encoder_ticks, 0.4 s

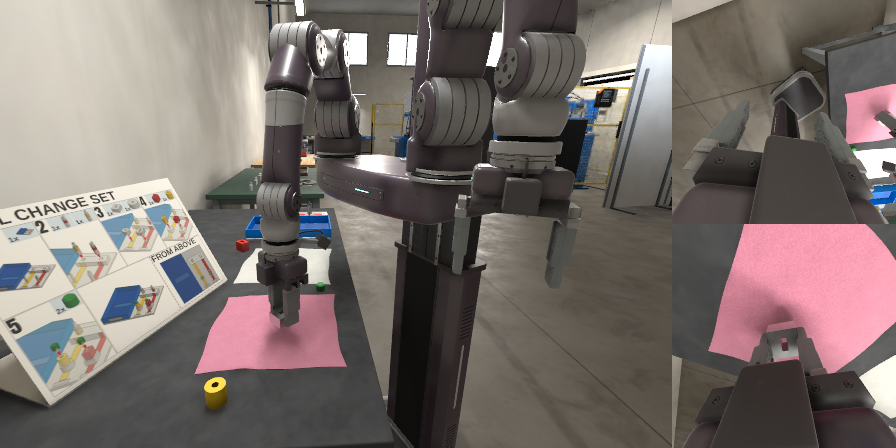R joints -44 36 50 80 2 14 28, 317 62 885, 0 1 -100, 25 -97 -1, 36. L joints 66 6 16 146 1 12 -27, 142 374 1069, 1 1 -100, 64 -77 0, 94. Torso joints 834. Base. Camera 501 594 1236, -47 -83 -29, -87 49 1
1547,2458,2617,2953,2068,2203,2368,36,2804,2112,2231,3707,2056,2183,1736,94,834,0,0,2048

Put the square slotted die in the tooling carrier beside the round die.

1706,2348,2708,3095,2061,2088,2269,0,2805,2114,2229,3708,2055,2182,1736,94,834,0,0,2048
